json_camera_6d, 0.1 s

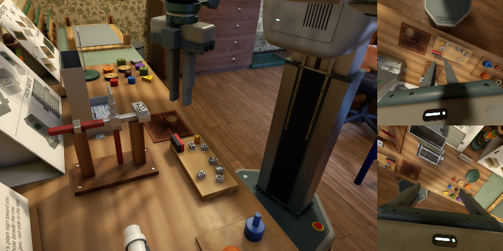R -228 -391 779, -2 84 55, -66 -43 62, 128. L -18 -64 603, -4 84 54, 80 35 -49, 26. Base. Camera 452, 3 -84 -55
{"right": {"position": [-0.228, -0.391, 0.779], "rotation": [-0.753, 0.345, -0.560, -0.658, -0.425, 0.622], "gripper": 0.128}, "left": {"position": [-0.018, -0.064, 0.603], "rotation": [0.599, -0.418, 0.684, 0.800, 0.350, -0.487], "gripper": 0.026}, "base": [0.000, 0.000, 0.000]}

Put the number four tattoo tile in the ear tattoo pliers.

{"right": {"position": [-0.228, -0.391, 0.779], "rotation": [-0.753, 0.345, -0.560, -0.658, -0.425, 0.622], "gripper": 0.128}, "left": {"position": [0.005, -0.025, 0.639], "rotation": [0.850, -0.266, 0.455, 0.526, 0.480, -0.703], "gripper": 0.026}, "base": [0.000, 0.000, 0.000]}
